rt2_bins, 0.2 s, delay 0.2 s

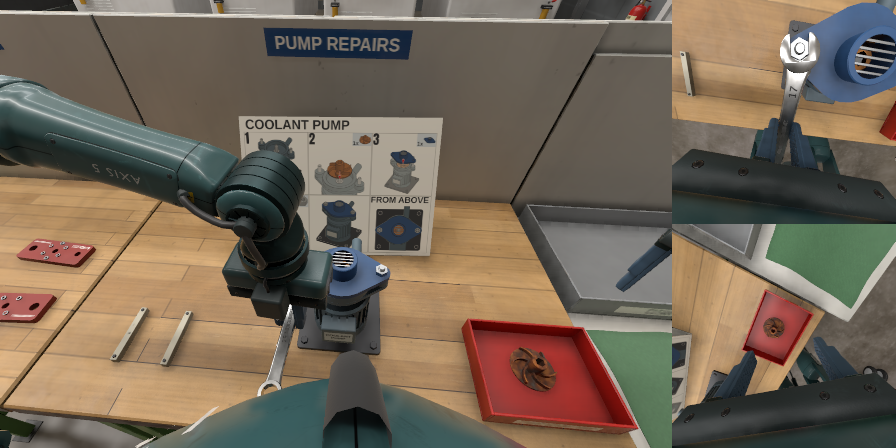R 294 -368 234, -1 0 -100, -80 -60 1, 80. L 299 75 163, 0 0 -100, -12 -99 0, 17. Base. Head 3 45. Camera 110 3 530, 71 4 -70, 5 -100 0

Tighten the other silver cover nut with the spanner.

0 128 128 128 128 128 128 70 135 142 127 128 128 85 253 128 128 128 128 128
